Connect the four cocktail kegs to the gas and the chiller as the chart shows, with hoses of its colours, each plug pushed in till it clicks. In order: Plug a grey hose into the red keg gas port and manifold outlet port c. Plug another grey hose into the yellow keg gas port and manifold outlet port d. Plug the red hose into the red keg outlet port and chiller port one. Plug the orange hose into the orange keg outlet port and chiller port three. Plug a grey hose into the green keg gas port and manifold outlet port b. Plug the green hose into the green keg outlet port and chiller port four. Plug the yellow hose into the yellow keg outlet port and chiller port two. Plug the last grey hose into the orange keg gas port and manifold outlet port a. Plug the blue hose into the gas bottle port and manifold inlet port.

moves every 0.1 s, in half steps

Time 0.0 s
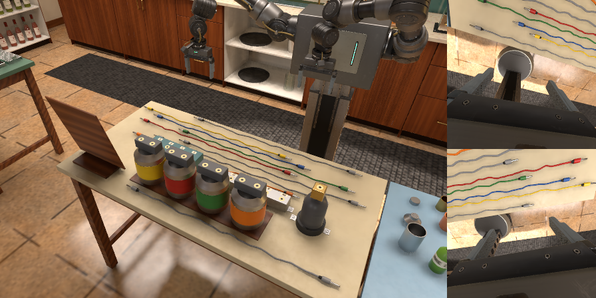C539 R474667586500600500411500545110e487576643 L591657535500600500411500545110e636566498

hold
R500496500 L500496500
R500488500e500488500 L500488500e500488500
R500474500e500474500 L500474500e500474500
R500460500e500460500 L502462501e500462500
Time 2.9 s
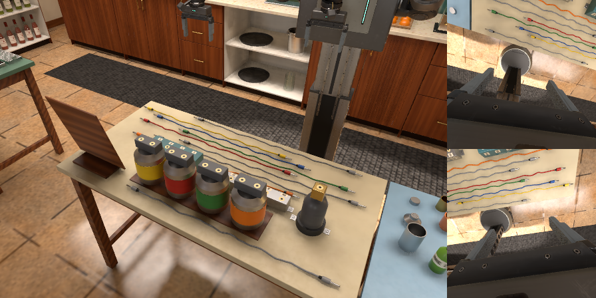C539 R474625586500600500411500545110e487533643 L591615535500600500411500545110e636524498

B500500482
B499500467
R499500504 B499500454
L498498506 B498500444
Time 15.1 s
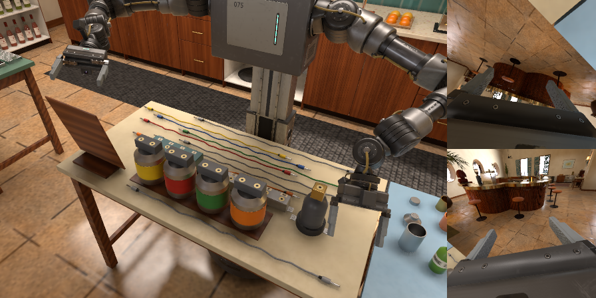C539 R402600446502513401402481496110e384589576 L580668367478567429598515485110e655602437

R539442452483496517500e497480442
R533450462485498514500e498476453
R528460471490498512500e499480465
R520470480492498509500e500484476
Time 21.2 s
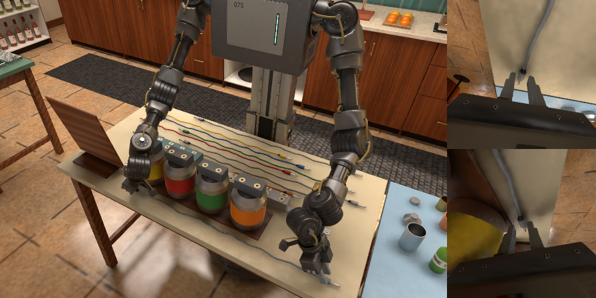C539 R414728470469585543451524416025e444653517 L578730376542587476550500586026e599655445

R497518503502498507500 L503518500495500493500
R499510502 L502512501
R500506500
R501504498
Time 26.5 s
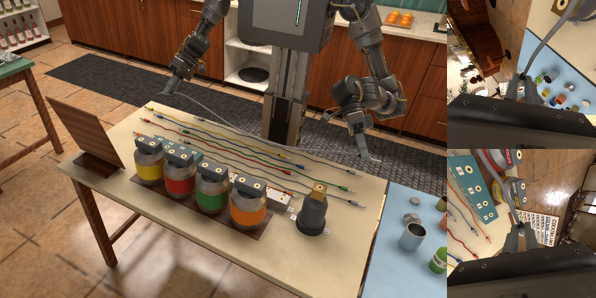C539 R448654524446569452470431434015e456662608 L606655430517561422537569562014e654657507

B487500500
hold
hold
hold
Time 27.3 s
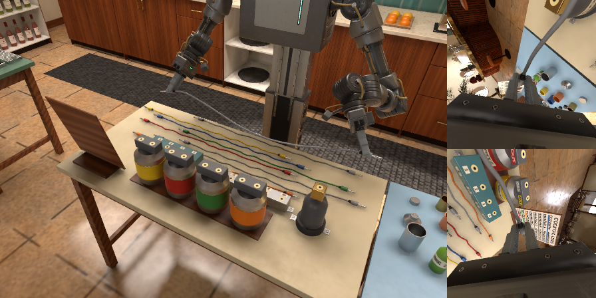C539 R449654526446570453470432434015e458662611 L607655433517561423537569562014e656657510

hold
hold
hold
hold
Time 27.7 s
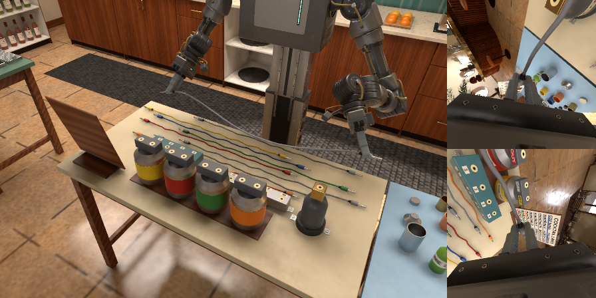C539 R449655526446570453470432433015e458662611 L607656432517561423537569562014e656657510

hold
hold
hold
hold
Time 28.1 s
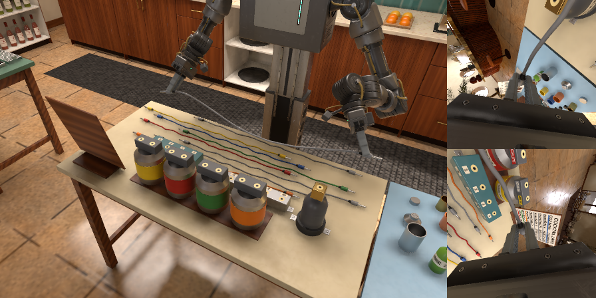C539 R449655526446570453470432434015e458662611 L607656432517561423537569562014e656657510

hold
hold
hold
hold
hold
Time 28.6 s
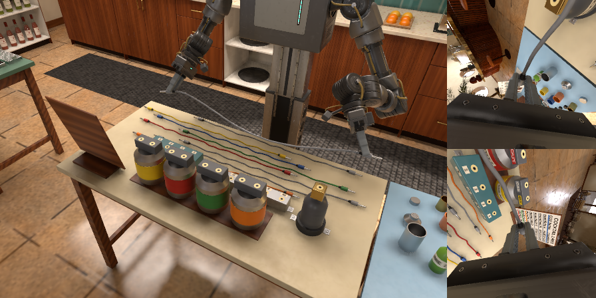C539 R449655526446570453470432434015e458662611 L607656432517561423537569562014e656657510

hold
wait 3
R501500490498500499500 L489504504500500503500
R503502479496502499500 L474510509502500507500
R506506466490502494500 L454520516504500517500
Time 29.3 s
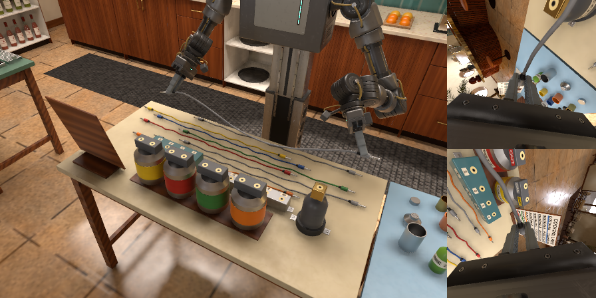C539 R449655524446570452469431434015e458662610 L605656433516562423536569563014e655657509

R505510460484504491500 L441528520509500526500
R507514458479506487500 L433534526511498533500
R510514458476506488500 L428536528513498537500
R512516455476506485500 L424538530513498537500
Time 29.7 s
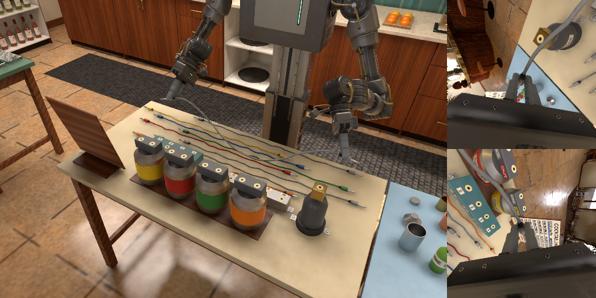C539 R450657516449567446462426445015e457661608 L592663438503569427521571568014e645664515

R513518451476506482500 L417542532514498539500
R514520446477506480500 L411548537514498539500
R518520442477506480500 L406552538514498539500
R521520439477506478500 L402554540514496539500
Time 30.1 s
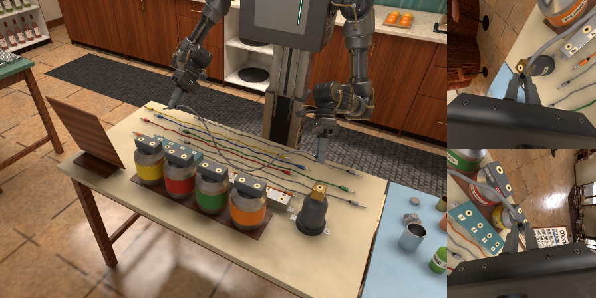C539 R453661505454563438450424459015e452658605 L575672444485574435501566575014e634670524

R523520436478506476500 L401552542514496539500
R526518433479508472500 L398556545514496539500
R527516431481508470500 L398556545516498537500
R529514433480506467500 L403554543517498538500
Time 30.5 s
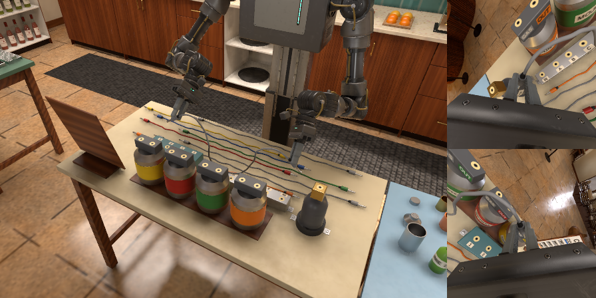C539 R457665493462562431435429472015e451655598 L556682452469574441484557581014e630672528

R529510435480506467500 L404552544517498538500
R521506442482508466500 L412544541516496537500
R518504445480508465500 L419542539517496536500
R517502449482508463500 L429538534517496536500
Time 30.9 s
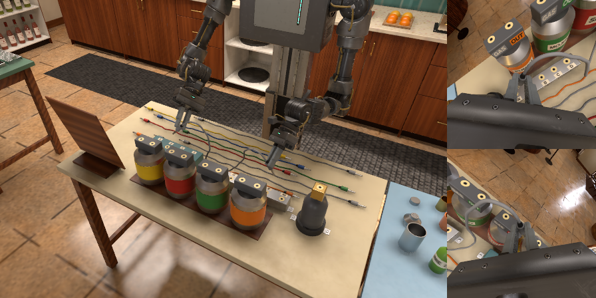C539 R462666480472560425419443484015e463661592 L538692460451571449469541586014e617675541

R514500456484506463500 L438534529515496531500
R513500464486506461500 L447528525515498531500
R510500469486506461500e556512474 L454524523515498529500
R508498475487506463500e544508477 L461522521515498529500
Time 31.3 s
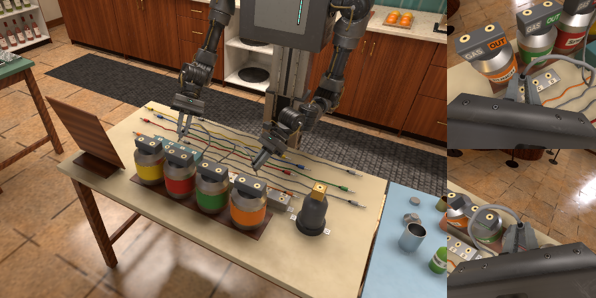C539 R465667472484558420407465493015e476665586 L527698465438564455460524589014e609675549

R504500480487506463500e541504477 L463520518515498529500
R503504481487506463500 L469520515515498529500
R503506484489504464500 L473520513515500526500
R503516487490504468500 L480528511511500520500
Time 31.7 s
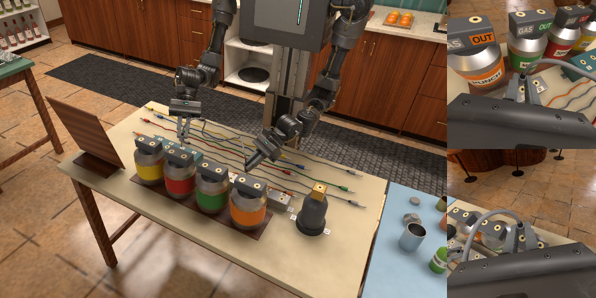C539 R465667469495553416401489498015e483666582 L520702469427555460456507590014e606675551

R501526490494502476500 L485536508508500515500
R500532494496502486500 L492536506505500510500
R498526499 L497528503
R499516502 L500516500
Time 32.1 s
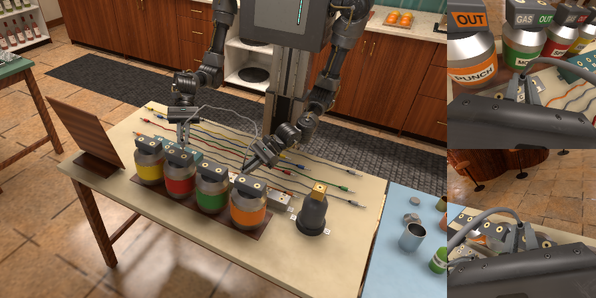C539 R465673467500551414400500500015e486667583 L518708470423551462456500590014e605675551

hold
hold
hold
hold
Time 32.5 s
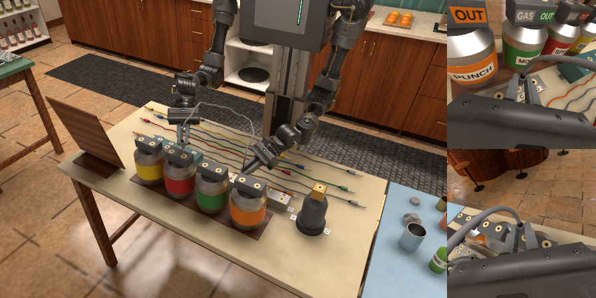C539 R465673467500551414400500500015e485667583 L518709470423551462456500590014e605675551

hold
hold
hold
hold
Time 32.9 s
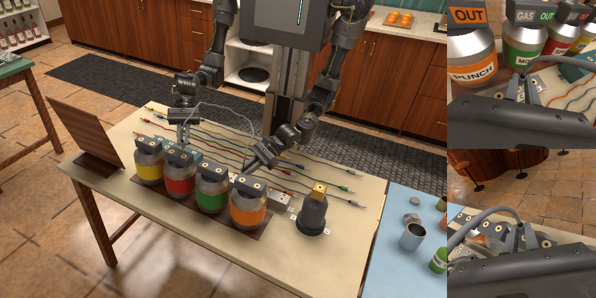C539 R465673467500551414400500500015e485667583 L518709470423551462456500590014e605675551

hold
hold
hold
hold
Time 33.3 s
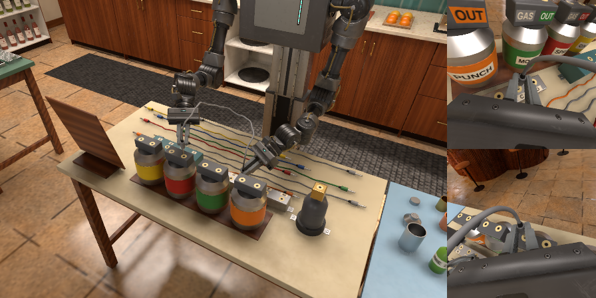C539 R465673467500551414400500500015e485667583 L518709470423551462456500590014e605675551

hold
hold
hold
hold
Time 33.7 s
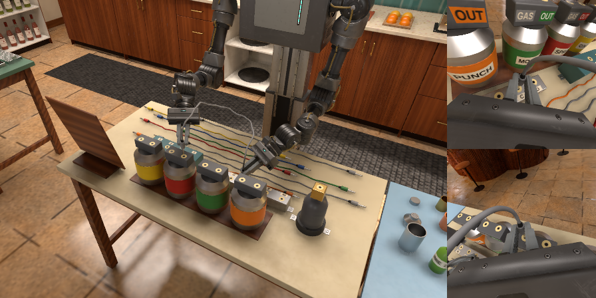C539 R465673467500551414400500500015e485667583 L518709470423551462456500590014e605675551

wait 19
R502504501 L499504502
R503510500 L499508502
R501514498 L499512502
R500514500 L499514502
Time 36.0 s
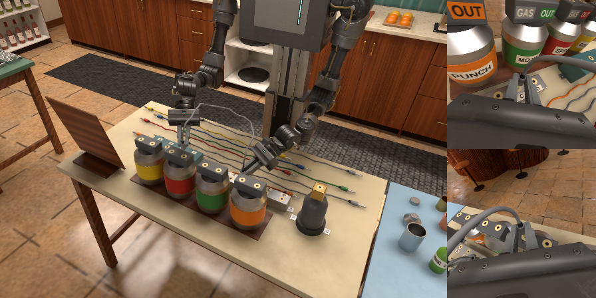C539 R466675467500551414400500500015e486667584 L518711470423552462456500590014e605675551

R500510500 L500512500
R502508501
L502504501
hold
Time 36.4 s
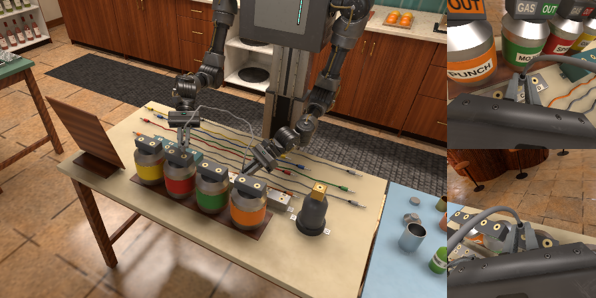C539 R465676467500550414400500500015e486667584 L518712470423551462456500590014e605675551

hold
hold
hold
R500510503 L502508501
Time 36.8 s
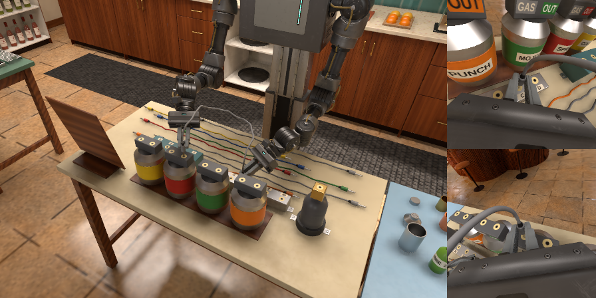C539 R465677467500550414400500500015e486667584 L518712470423551462456500590014e605675551

R500520503 L502518501
R500530503 L502528501
R500536503 L502536501
R500540503 L500540500
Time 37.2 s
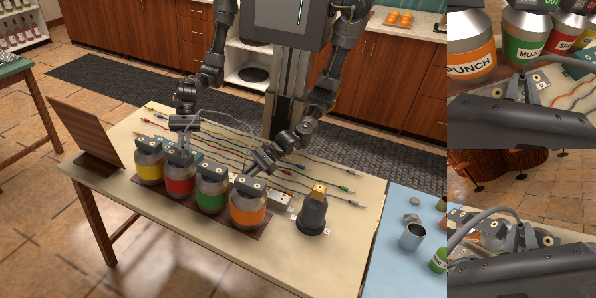C539 R465680467500549413400500500015e486668586 L518716470422550462456501590014e606675550

R502542501 L502544501
R500542500 L500538500
hold
R502512501 L502514501
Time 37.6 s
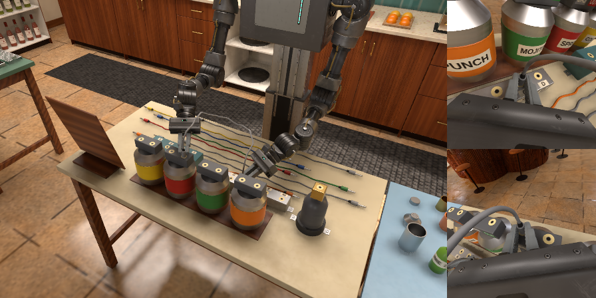C539 R465683467500548412400500500015e487668586 L518719470422549461456501590014e606675549

R502500501 L502502501
R502498501 L502500501
hold
hold
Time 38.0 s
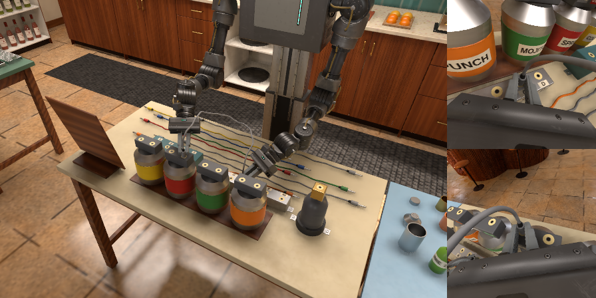C539 R465683467500550414400500500015e486668586 L518719470423551462456500590014e606675549

hold
hold
hold
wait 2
R500498503502500501515 L502500501501500498515
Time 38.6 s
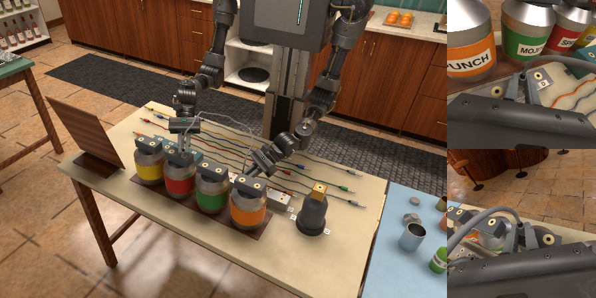C539 R465683467500551414400500500015e486668586 L518719470423551462456500590014e606675549

R500498503502500501514
hold
hold
R499494504 L503494503
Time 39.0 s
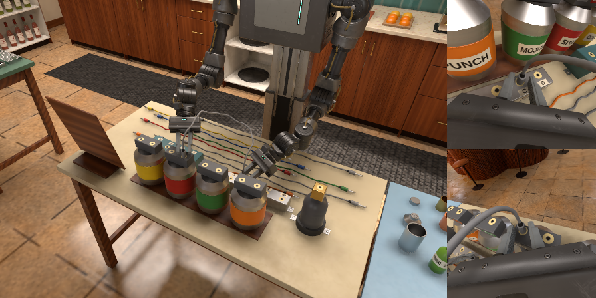C539 R465683467500551414400499500029e486668586 L518719470423552463456500590029e606675549

R500486513 L512486505
R501470530 L528474513e516502527
R501450548500502503500 L547460522497500500500
R496434547501504514500 L554462526493500496500
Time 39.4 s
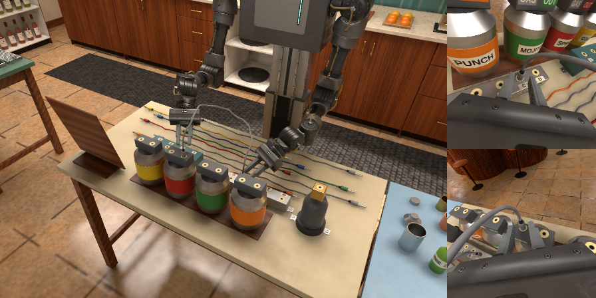C539 R465676474498551414400498501029e486669589 L524713473423552462456501590029e609675554

R491428532502506525500 L554478520485500490500
R488432514504508535500 L546496511482500484500
R486436504506510539500 L540508505482500482500
R486438504506508539500 L541512504483500477500
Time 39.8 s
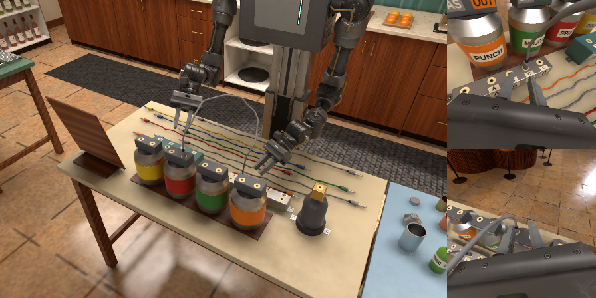C539 R463662477481551416403474506029e484669591 L534712475429555456457516589029e616675561

R485436511509506539500 L546514505484502473500
R484436518510504538500 L554514504485502471500
R482438524514502536500 L561514502486504467500
R480446530517498536500 L568516503490504462500
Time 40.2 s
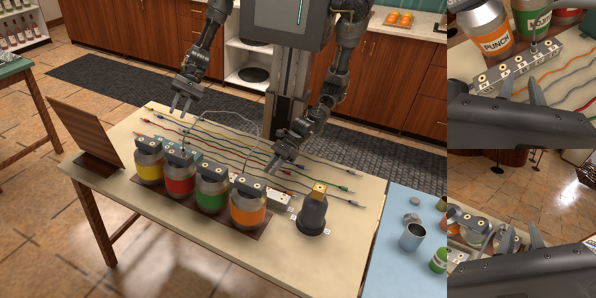C539 R460650481467551421413451505029e466662590 L545715476441564451464534587029e621675565

R480456536519496530500 L572514499494506461500
R482470543520492525500 L575514499497506461500e530500499
R485482548521490521500 L579510494500508460500e532500490
R487498555523488520500 L579508494501508462500e531498482
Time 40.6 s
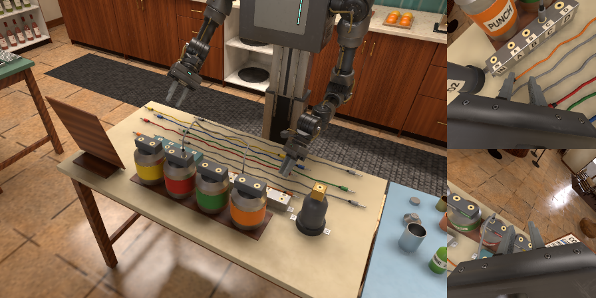C539 R456645489462556426423437492029e462660590 L559717475457577452479543588029e628675565

R486512559524488518500 L580506490503508460500
R487530565527488515500 L580504487505510460500
R487544568528486511500e554532533 L578500483507510461500
R491556572529486509500e557532538 L581498480508512462500
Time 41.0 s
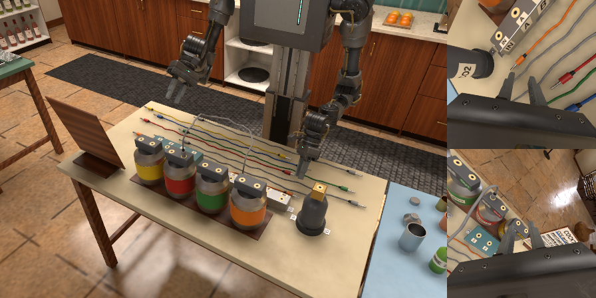C539 R454651502464565433431433473029e473667595 L575718473476587457496543590029e635674558

R496566573530486508500e552528544 L581498480511512462500
R496578575534486506500e546524550 L583496477511512462500
R496588575536484504500e541520554 L580494474511514462500
R499596575537484503500e534516556 L580494471512514465500
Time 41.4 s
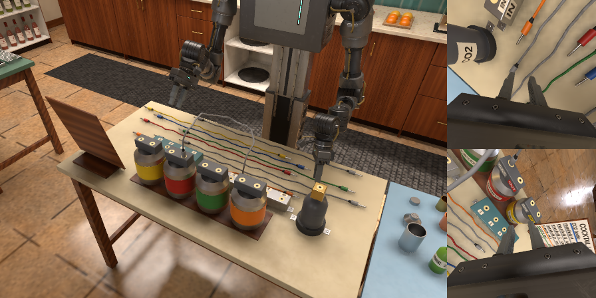C539 R454666517467577445438439451029e483672604 L591717468495594465515535592029e636674552

R504600572538484501500e524512555 L576494470513516466500
R505598568537486500529 L574496472513516469528
R508598562538488499500 L570496471512514471500
R509596557539488497500 L564496471512514474500
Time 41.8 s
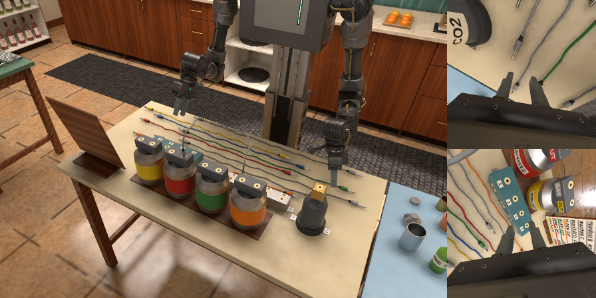C539 R455686530472589464443454432038e488674615 L605716462511596473530523592042e634674545

R508592555539490497500 L559496471512514474500
R508586549538490496500 L553498475512514476500
R509580545539492494500 L549500476511514481500
R511578539541492493500 L546502477510514482500
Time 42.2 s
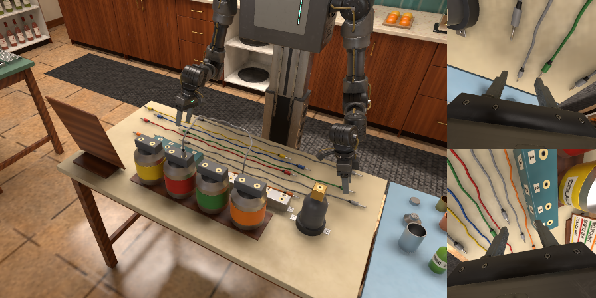C539 R457703539477596487447476418058e487674618 L616716457523595479542510590057e636673538

R511578536541494493500 L544506477509514484500
R511576533535496493500 L539512479507512485500
R511574528528496495500 L534518482506510490500
R509562521520498496500 L525522487505506494500
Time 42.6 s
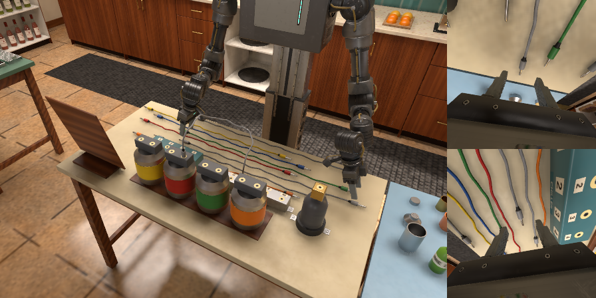C539 R459718545481598509449497414058e486674616 L623719453530593482550501587057e640671532

R503544508 L512524495503504497500
R502524501 L503520500
R500512500500500500500
L500504500
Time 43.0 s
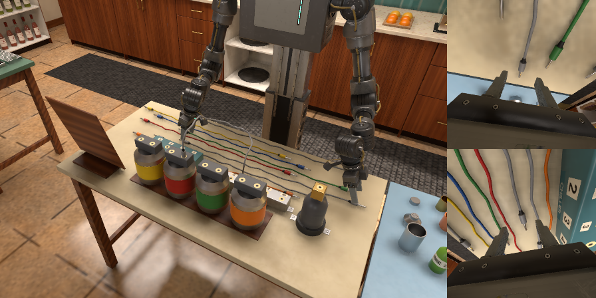C539 R459723546481598511449500414058e486674616 L624722453531593482551500586057e642670530

R500500500
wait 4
L497498500
hold
hold
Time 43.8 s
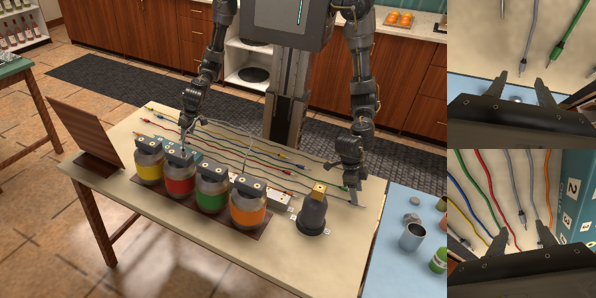C539 R459722546481598511449500414058e486674616 L624722453531593482551500586057e642670530

hold
R498510499505498507467 L497512500495498493468
R497522497507498514500 L496524502493498486500
R495534496510498519500 L497534500492498482500
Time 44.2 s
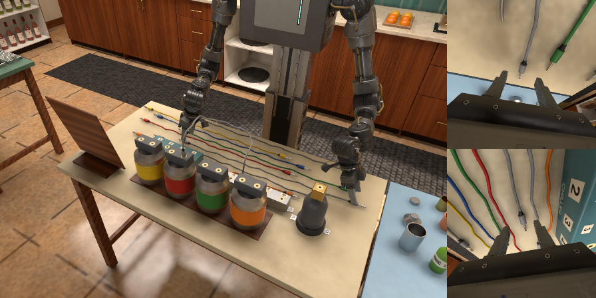C539 R459724546477596513450500413043e482673615 L623724453535591480550500587057e646668527

R497538495510498516500 L497538500490498484500
R497534497510498513500 L497536500490498487500
R497528500505498510500 L502530501493498489500
R499520502 L503518500
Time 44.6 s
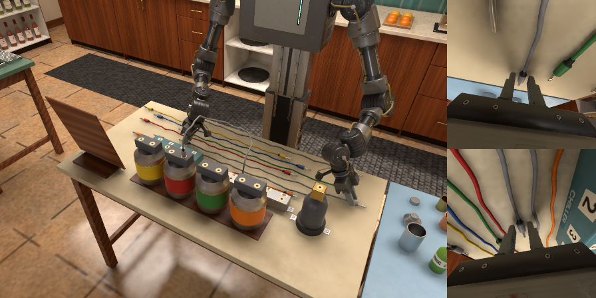C539 R458731545467593518451500413025e476671612 L623731453545586475549500587025e651664519

R499512502 L502512501
R500506500500500500500
L500504500
hold
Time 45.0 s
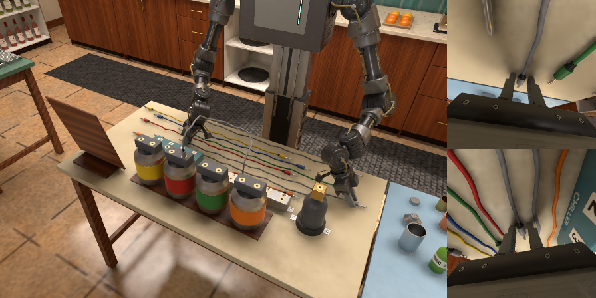C539 R458733545466592519451500413025e475670612 L623732453545586475548500588025e651663518

hold
R500502500500500500476 L500504500500500500475
hold
hold
hold
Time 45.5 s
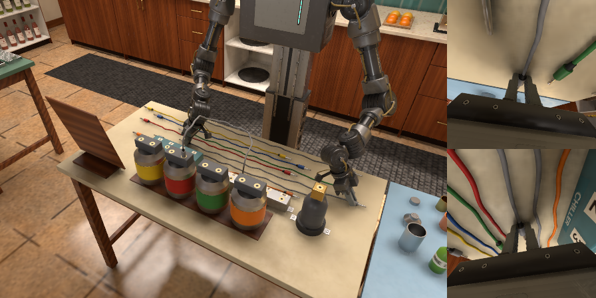C539 R458733545466592519451500413015e475670612 L623732453545585475548500588014e651663518

L498504499
hold
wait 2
R498488499 L498490499
R500474500496500499500 L500476500500500503500
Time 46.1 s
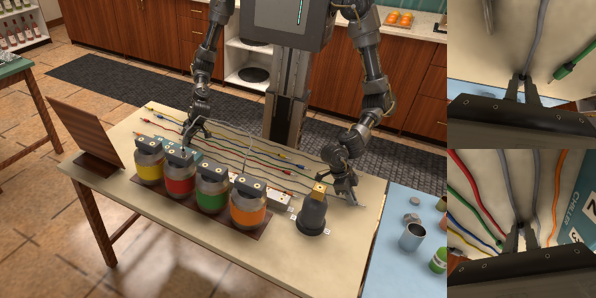C539 R458731545466592518451500413014e475671612 L623731453545586475548500588014e651663518

R505454504486500498500 L503454505498500506500
R509442511474500499500 L507442516495498509500
R513444516466500500500 L509444523492496512500
R516456519462502499500 L512456526493494515500
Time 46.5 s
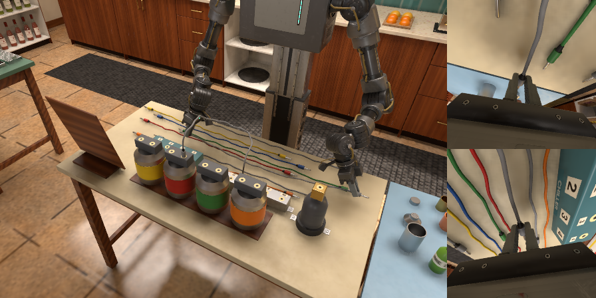C539 R460721547467594501451484414014e475670622 L624721456539588472547507588014e653665526

R517470517460502497500 L513470525493494515500
R517476517459502496500 L515476526491494516500
R519478521457500495500 L515480529491494516500
R522478524458500493500 L515482534492492519500
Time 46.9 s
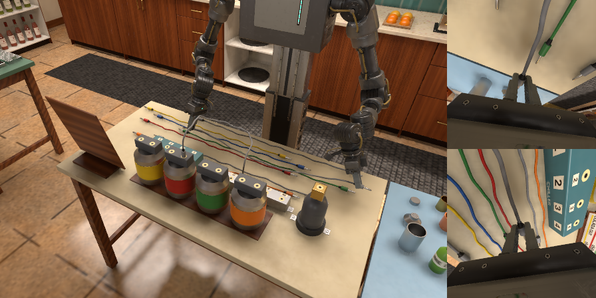C539 R464716551470592476449463422014e475668639 L627716461530590469542516589014e656667539

R522476524458500493500 L511478533493492520500
R517470520460502492500e531476590 L501474530492490522500
R511468512459502489500e537478582 L485470524492488522500
R509466505459502489500e523474572 L472466521493488523500
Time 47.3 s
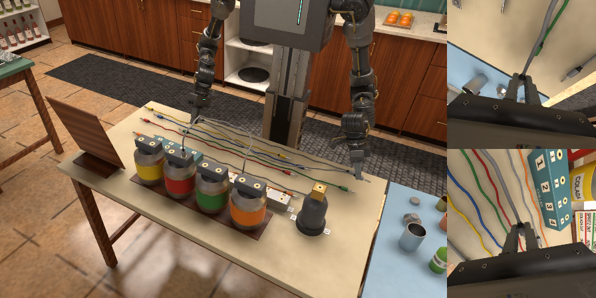C539 R467710554475584452446446435014e480663657 L626711467518592466532527591014e649671553

R503464497459502486500e486466556 L453464518496486526500
R496462489462502483500e471464543 L432460515495486527500
R486462480464504480500e459468526 L409456511495484530500
R481462470467504480500 L393454508497482531500
